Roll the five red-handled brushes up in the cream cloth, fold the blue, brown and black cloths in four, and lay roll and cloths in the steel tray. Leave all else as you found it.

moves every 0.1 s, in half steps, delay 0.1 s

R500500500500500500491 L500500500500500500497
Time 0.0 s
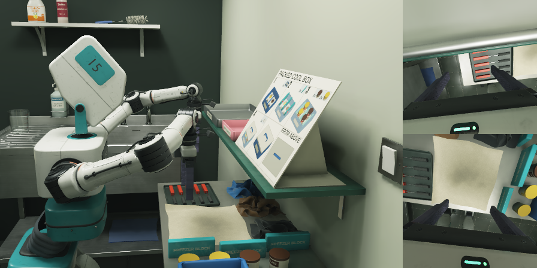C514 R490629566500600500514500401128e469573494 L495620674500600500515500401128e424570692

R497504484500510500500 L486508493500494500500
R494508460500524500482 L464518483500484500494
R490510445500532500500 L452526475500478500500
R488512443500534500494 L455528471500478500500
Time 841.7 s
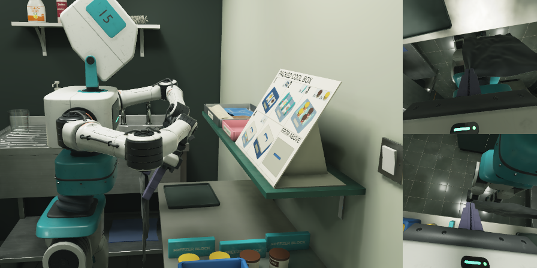C514 R457624536453588494487500599002e467564469 L450624595453588494512500401002e466552671

R511546502e503512504 L513548501
R515540501500502498500 L515540503500500498500
R519530502501502496500 L519528502501500496500
R523518503500500492500 L525518503502500491500
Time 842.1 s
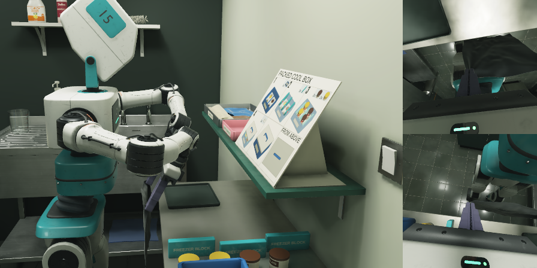C514 R460634537454589494488500599002e467567470 L452634595454589494512500401002e467558670

R531510504501500487500 L529512504501500487500
R542506504503500483500 L540506506501500485500
R550506506503500483500 L550504506501500484500
R557504507501500485500 L557504507503500483500e501484494
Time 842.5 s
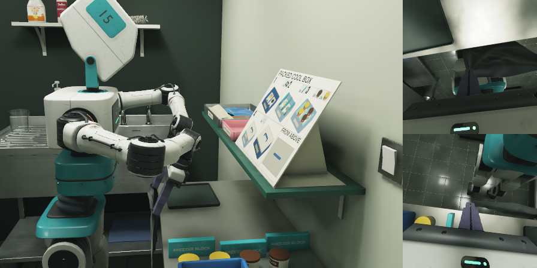C514 R466637538462592495488500599002e468568470 L459637596461592495512500401002e467557670

R559504506501500485500 L559504506503500485500e501482494
R559504506501500484500 L559504506501500485500
R555502507503500483500 L554504505501500484500
R551502508502500479500 L550502506502500479500
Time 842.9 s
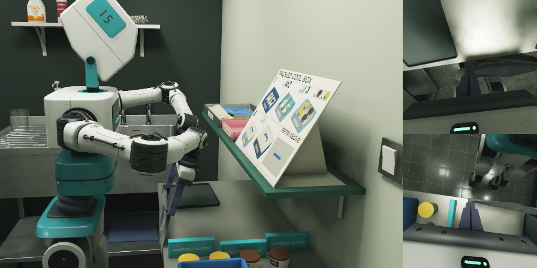C514 R479638539472596496488500599002e469567472 L472638597472596497512500401002e468555669

R548504504503500477500 L548502506503500477500
R544502505503500475500 L546502505503500475500
R544502505503500475500 L544502505503500475500
R544502505503500475500 L544502505503500475500
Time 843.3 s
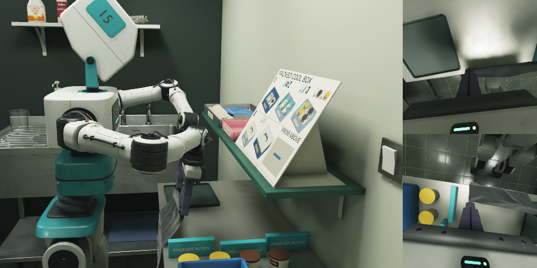C514 R489639541488599498488500599002e469566472 L482639599488599498512500401002e467552669

R544502505503500475500 L544502505502500473500
R546502505502500473500 L544502505502500473500
R546504505502500473500e495496495 L546502505503500475500
R552504505504500473500 L553504507504498473500
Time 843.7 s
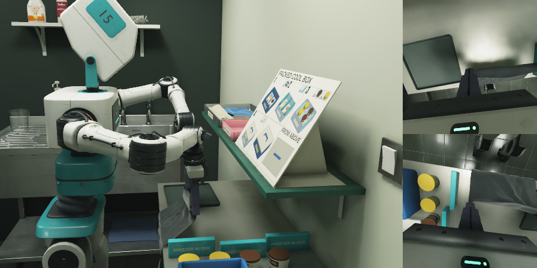C514 R499639542508600501488500599002e468566471 L492639600508600501512500401002e467549668

R559502506504500471500 L559504508504498471500e500486492
R559504506504500471500 L561502508504500469500
R559504508504500469500 L560502506504500469500
R552504505504500469500 L550504506504500469500
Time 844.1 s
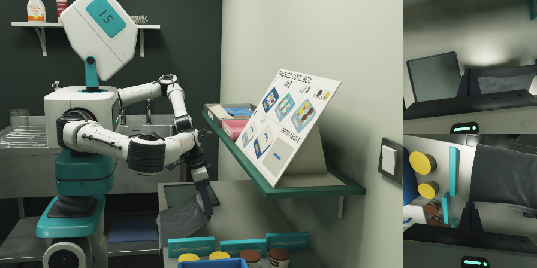C514 R511640543528596503488500599002e468567470 L504640602529596504513500401002e467547666

R540502506504500471500 L540502504502500471500
R521500504502500481500 L521500502500500482500
hold
hold
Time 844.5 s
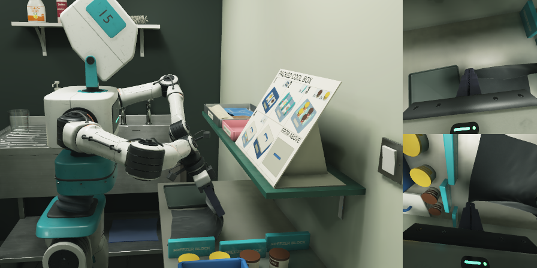C514 R520640545547588506488500599002e467569469 L513640602547588506513499401002e468548665

hold
L500500500
hold
R504500499 L502500500
R516502501500500498500 L508502500502500498500
R525502501501500494500 L514502499503500493500
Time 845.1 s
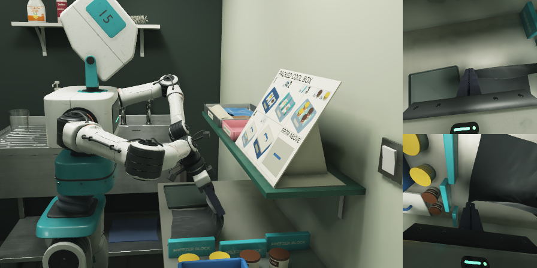C514 R520640544547588506488500599002e467569469 L513640603547588506513499401002e468548665

R527502501500500492500 L516502501501500494500
R518500500501500494500 L512500499501500494500
R498494500 L500496500500500498500
R477488497500500502500e494488493 L485490499500502502500
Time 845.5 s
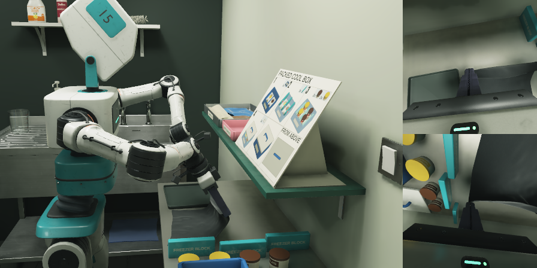C514 R525641545551586506488500599002e468570470 L516641603550586507513500401002e468548664

R458486494499500504500e491482488 L475486499499500504500
R450490494499500506500e489490488 L467490497499500506500
R446496495499500506500 L460498496499500506500
R446504495499500506500 L456504497
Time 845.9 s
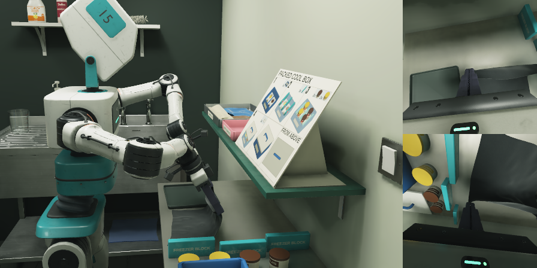C514 R517638544549587506488500599002e466568468 L511638602548587506512500401002e468546665

R448508497 L454510497501500504500
R452510496499500504500 L456512495499500506500
R456512495499500504500 L460516496
R461516498 L465518497
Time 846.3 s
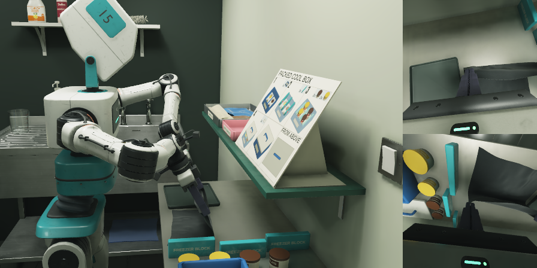C514 R505640543546589505487500599002e463569465 L500640601545589505512500401002e468547665

R465520497500500502500 L469520496500500502500
R471524496 L471522498
R475526497500500502500 L477522499500500502500
R477526499 L479524498e506508489
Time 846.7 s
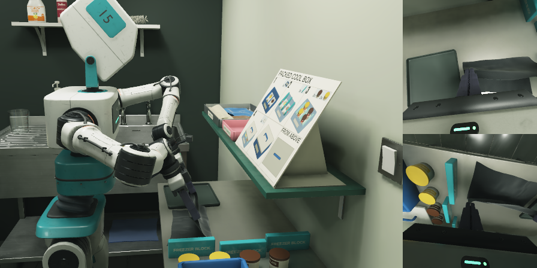C514 R498644542545589506488500599002e462572464 L494644601544590506512500401002e469549663

R480528500498500502500 L483526497
R484530499e503508504 L485528499
R485532499 L488530501
R487530499 L488530501
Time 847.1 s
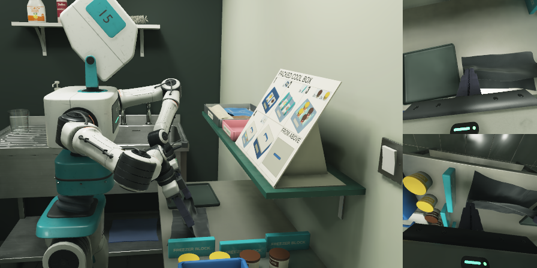C514 R494651542543590505488500599002e462575465 L490651600544590506512500401002e470553661

R490526500 L492526500
R492520500 L494518499
L498508500
hold
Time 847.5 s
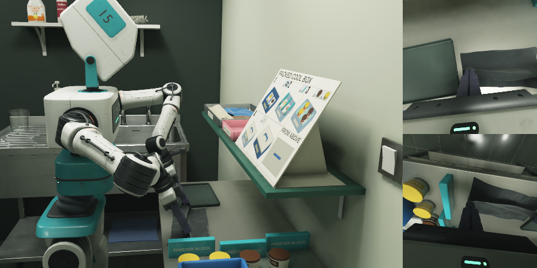C514 R492655541543590505488500599002e461577465 L489655600544590506512500401002e471556660

R500500500 L500500500
hold
R498502498 L496502499
R487510499 L488510501
R479516496 L482516500
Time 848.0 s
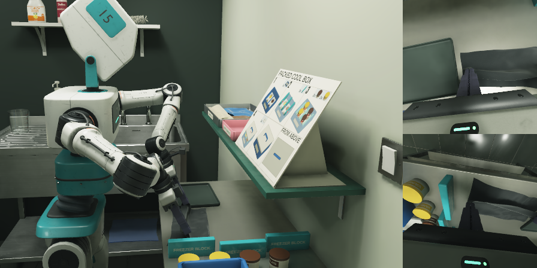C514 R491656541543590505488500599002e461578465 L488656600544590506513500401002e471556659

R476518495 L477518499
R476518495 L477518499
R479516496 L480516500
R483514497 L484514501
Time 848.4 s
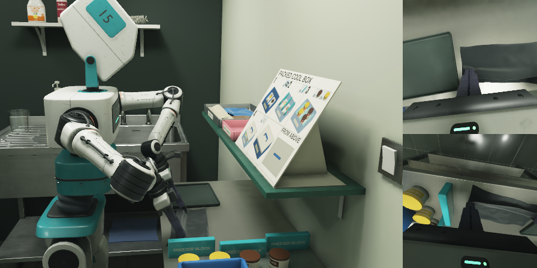C514 R487660540543590505488500599002e460580464 L484659600544590506512500401002e472560658

R485512499 L488512501
R488512501 L490512500
R490510500 L490510500
R494506501 L494506501
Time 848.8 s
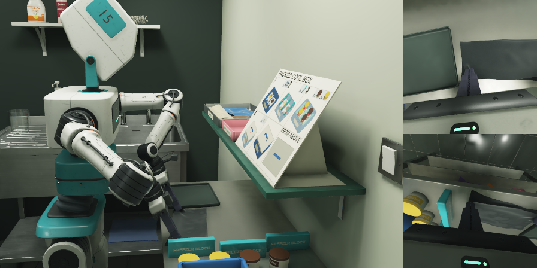C514 R483663540543590505488500599002e459583464 L480663600544590506512500401002e472563657

L498502500
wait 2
L500500500
R498500498
R494500499500500502500 L498500500500500502500
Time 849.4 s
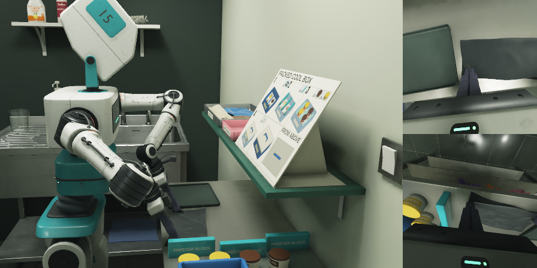C514 R482663540543590505488500599002e459583464 L480663600544590506512500401002e472563656

R490500500 L498502502499500504500
R490500502498500502500e507494503
R490500502499500504500 L498500502498500502500
R490498502 L498500502501500504500
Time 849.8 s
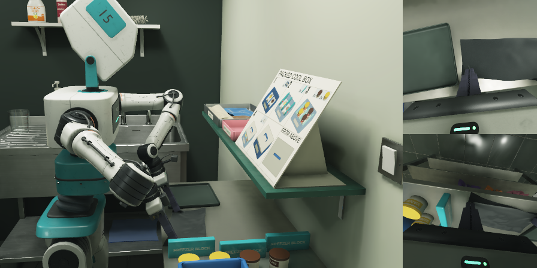C514 R480663541542591505487500599002e459583465 L480663600542591505512500401002e472563658

R492500502500500502500 L498502502
R496506501 L498506500
R498510500 L498508500
R498510500 L498508502
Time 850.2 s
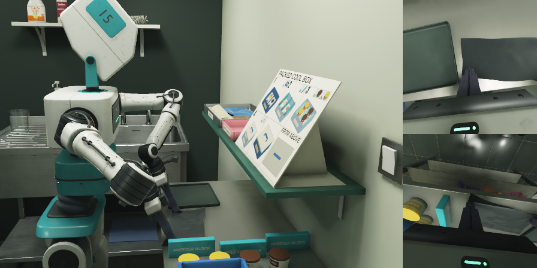C514 R479664541540591505488500599002e460583465 L479664600540591505512500401002e472563658

R498508500
hold
L500502500
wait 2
R500500500500500500512 L500502500500500500512
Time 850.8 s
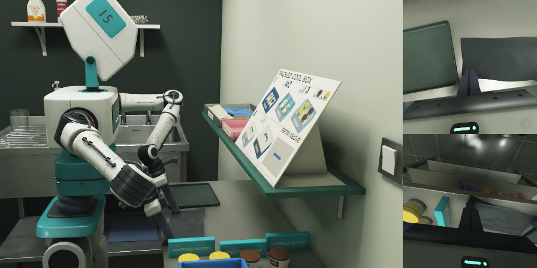C514 R479665541541591505488500599002e460584465 L479665601540591505512500401002e472564658

hold
hold
hold
hold
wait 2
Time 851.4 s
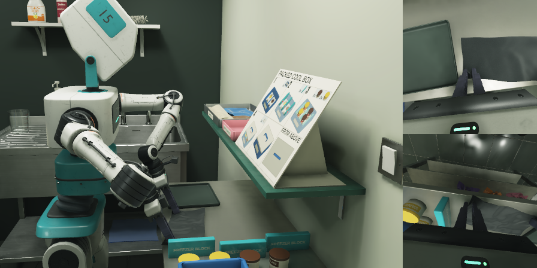C514 R479665541541591505488500599014e460584465 L479665601540591505512500401014e472564658

R500500498 L498498502
R499500494 L497498507
R498498492 L498498509
R500498490500500500503 L498498509500500500503
R500492492 L499490506
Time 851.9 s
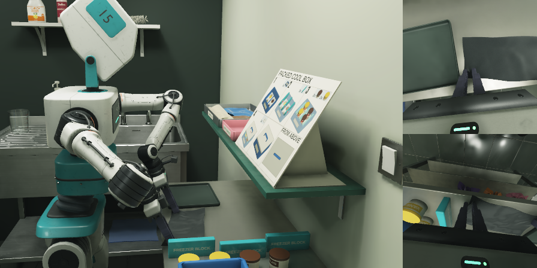C514 R479665539541591505487500599014e458583464 L478665602540591505512500401014e471563659

R501486496500500500504 L503480504500500500504
R502480498 L506472501
R502476500500500500509 L509466502500500500508
R503476504500502500500 L516466499499500506500
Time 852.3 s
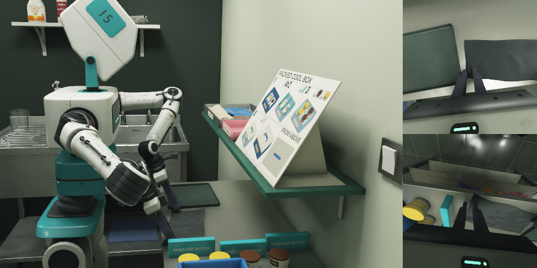C514 R479661539541591505487500599026e457581462 L480659603540591505512500401026e471559661

R504480509500504500508 L523468495499502515508
R506484517500506498500 L533470493499504516500
R505484522500506498508 L541472489497506517508
R505486522500506498500 L538476488498506519500
